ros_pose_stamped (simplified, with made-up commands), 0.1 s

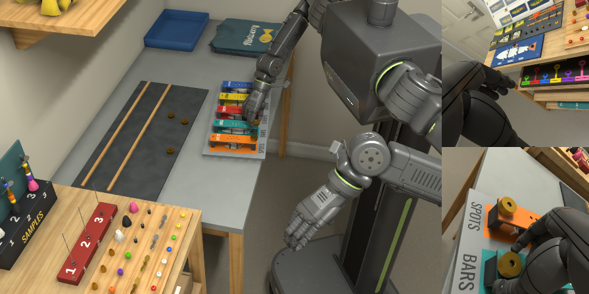R 239 -319 884, -1 0 -100, 78 62 -1, 22, tips 13 15 105, 12 63 106, 6 37 61, -9 34 55, -18 33 49. L 381 389 1194, 0 0 -100, -99 -17 0, 81, tips 13 10 103, 18 -89 104, 3 -90 105, -11 -90 102, -24 -88 86. Base. Camera 698 927 1963, -19 -72 -67, -96 27 -2
right_pose: {position: {x: 0.2394, y: -0.3189, z: 0.8836}, orientation: {x: -0.433, y: -0.901, z: 0.003, w: 0.002}}
right_gripper: {position: 0.0221}
right_thumb: {thumb_x: 0.0126, thumb_y: 0.0153, thumb_z: 0.1046}
right_index: {index_x: 0.0124, index_y: 0.0632, index_z: 0.1057}
right_middle: {middle_x: 0.0056, middle_y: 0.0367, middle_z: 0.0613}
right_ring: {ring_x: -0.0085, ring_y: 0.0339, ring_z: 0.0546}
right_little: {little_x: -0.0178, little_y: 0.0331, little_z: 0.0489}
left_pose: {position: {x: 0.3810, y: 0.3887, z: 1.1936}, orientation: {x: -0.765, y: 0.644, z: 0.002, w: 0.001}}
left_gripper: {position: 0.0806}
left_thumb: {thumb_x: 0.0127, thumb_y: 0.0103, thumb_z: 0.1033}
left_index: {index_x: 0.0177, index_y: -0.0890, index_z: 0.1043}
left_middle: {middle_x: 0.0033, middle_y: -0.0895, middle_z: 0.1052}
left_ring: {ring_x: -0.0105, ring_y: -0.0901, ring_z: 0.1021}
left_little: {little_x: -0.0237, little_y: -0.0879, little_z: 0.0857}
base: {forward: 0.0000, left: 0.0000, turn_left: 0.000}

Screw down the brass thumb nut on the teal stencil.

right_pose: {position: {x: 0.2411, y: -0.3187, z: 0.8845}, orientation: {x: -0.231, y: -0.973, z: 0.002, w: 0.000}}
right_gripper: {position: 0.0217}
right_thumb: {thumb_x: 0.0127, thumb_y: 0.0153, thumb_z: 0.1045}
right_middle: {middle_x: 0.0055, middle_y: 0.0369, middle_z: 0.0616}
right_ring: {ring_x: -0.0085, ring_y: 0.0340, ring_z: 0.0555}
right_little: {little_x: -0.0175, little_y: 0.0333, little_z: 0.0494}
left_pose: {position: {x: 0.3804, y: 0.3892, z: 1.1938}, orientation: {x: -0.765, y: 0.644, z: 0.002, w: 0.001}}
